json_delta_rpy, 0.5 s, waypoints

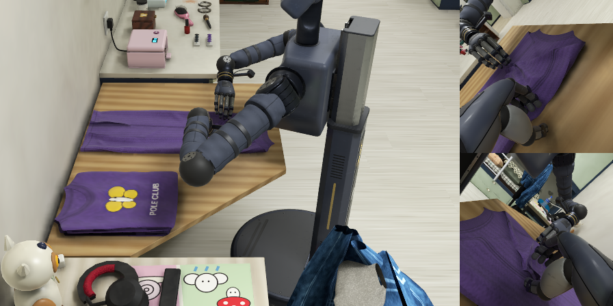R 342 -87 760, -10 47 -88, -40 79 47, 34, tips 15 22 124, 21 71 125, 4 72 125, -12 72 122, -27 74 109. L 305 123 737, 1 -1 -100, 0 100 -1, 30, tips 15 -25 124, 21 -69 125, 4 -69 125, -12 -70 121, -27 -72 110. Base. Camera -302 1616 1859, 28 -77 -57, -93 -36 2

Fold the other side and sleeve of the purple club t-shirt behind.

{"right": {"position": {"x": 5.6, "y": -20.7, "z": 9.6}, "thumb": {"thumb_x": 0.0, "thumb_y": 0.1, "thumb_z": 0.0}, "index": {"index_x": 0.0, "index_y": -0.1, "index_z": 0.0}, "middle": {"middle_x": -0.1, "middle_y": 0.5, "middle_z": -0.1}, "ring": {"ring_x": 0.0, "ring_y": 0.1, "ring_z": 0.0}, "little": {"little_x": -0.3, "little_y": 0.3, "little_z": 0.0}}, "left": {"position": {"x": -0.3, "y": 0.6, "z": -4.4}, "rotation": {"roll": 0.6, "pitch": 0.3, "yaw": 0.0}, "grip": 0.34, "thumb": {"thumb_x": -0.6, "thumb_y": 0.9, "thumb_z": 0.1}, "index": {"index_x": 0.3, "index_y": -1.1, "index_z": -0.4}, "middle": {"middle_x": -0.2, "middle_y": -5.9, "middle_z": 2.1}, "little": {"little_x": 0.0, "little_y": -0.2, "little_z": 0.0}}}
